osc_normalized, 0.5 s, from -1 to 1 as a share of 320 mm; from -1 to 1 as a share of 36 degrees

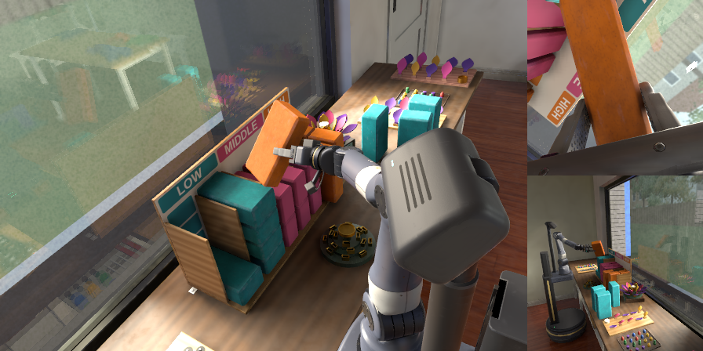R 461 -241 455, 96 -19 -21, 28 79 55, 54. Base. Camera -92 531 1094, 52 -61 -60, -82 -54 -16

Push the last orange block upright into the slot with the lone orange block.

[-0.183, -0.295, -0.141, -0.221, 0.128, 0.121, 0.06, 0.000, 0.000, 0.000]
